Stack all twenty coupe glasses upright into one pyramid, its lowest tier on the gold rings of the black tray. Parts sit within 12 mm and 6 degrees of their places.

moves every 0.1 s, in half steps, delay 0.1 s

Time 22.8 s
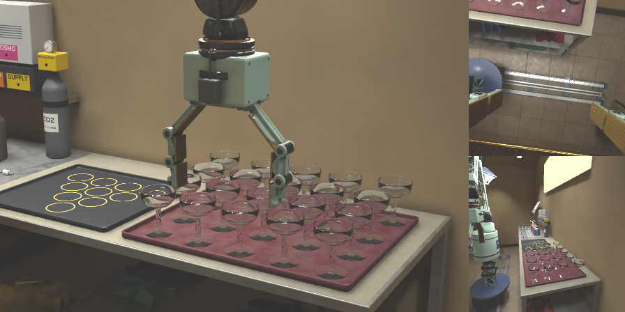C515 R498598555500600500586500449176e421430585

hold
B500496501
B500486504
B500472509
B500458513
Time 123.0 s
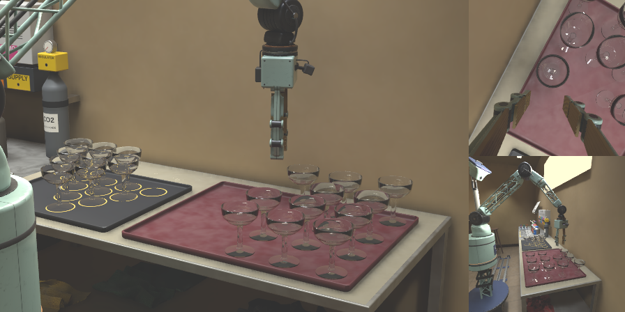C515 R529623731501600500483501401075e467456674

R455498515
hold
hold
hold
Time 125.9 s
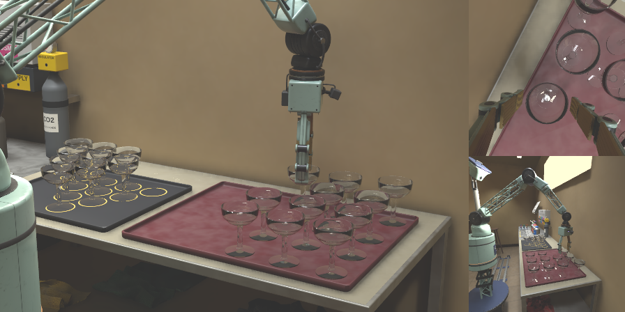C515 R548638726500600500483500401106e481471675

hold
hold
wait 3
R500498500500500500490
R500494500
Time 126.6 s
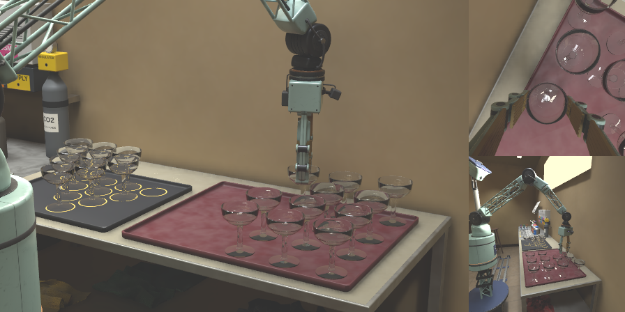C515 R548638726500600500483500401081e481471675

R500484500
R500470500
R496458501
R480450507
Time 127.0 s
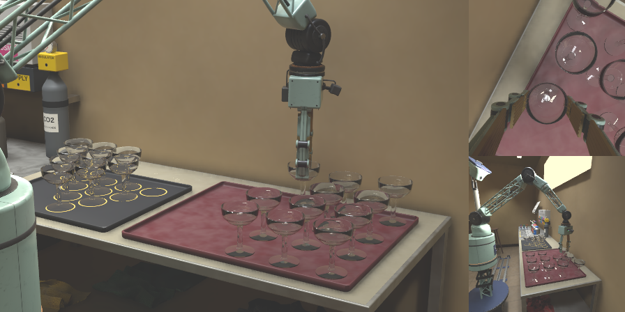C515 R548634726500600500483500401081e480469674

R455448515
R426456524
R402466534
R392478537
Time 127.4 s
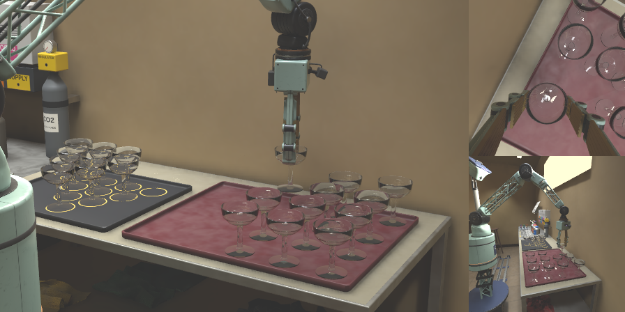C515 R537624729501600501483501402081e472460673

R388484538
R388490538
R388494538
R388498538
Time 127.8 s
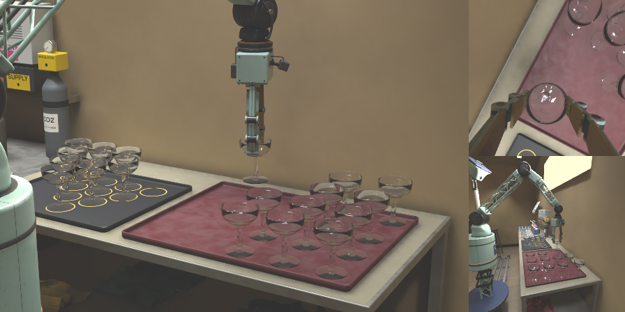C515 R514622737502600500483501402081e458452678

R388500538
R388502538
R388502535
R389506537
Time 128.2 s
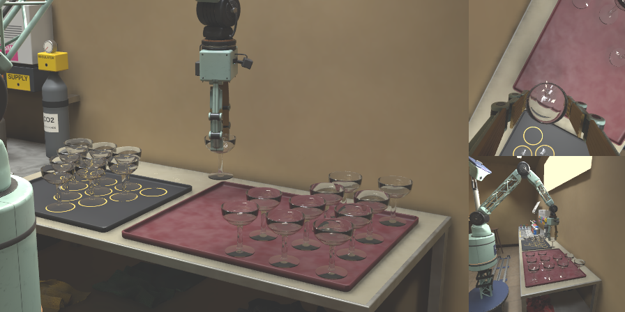C515 R491622745502600500483500402081e445447683

R388510538
R388512538
R389514537
R391520536
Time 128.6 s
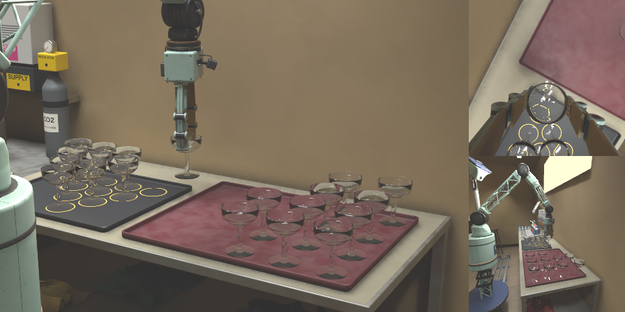C515 R467624752501600500483500402081e432445689

R401524535
R424528525
R453528516
R478520508
